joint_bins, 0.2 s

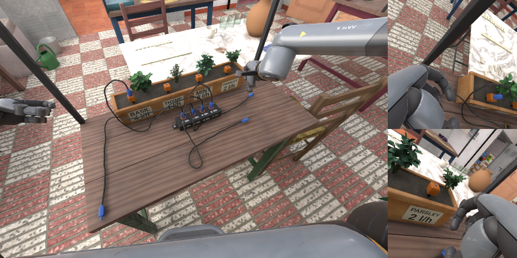R joints 103 80 -112 103 -123 43 -103, 633 -274 921, 20 -4 -98, 96 -20 20, 13, tips 17 25 108, 26 67 109, 6 44 75, -13 40 66. L joints 107 130 -128 112 -38 43 -142, 467 349 1007, 17 -91 -38, -71 -38 60, 13, tips 17 -26 108, 26 -67 108, 6 -44 75, -13 -40 66. Torso joints 585. Base. Camera 124 -7 1331, 59 -6 -80, -10 -100 0

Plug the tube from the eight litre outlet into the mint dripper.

127 122 121 114 124 116 101 36 128 128 128 128 128 128 128 128 128 128 128 128 128 128 128 128 128 128 128 36 128 128 128 128 128 128 128 128 128 128 128 128 128 128 128 128
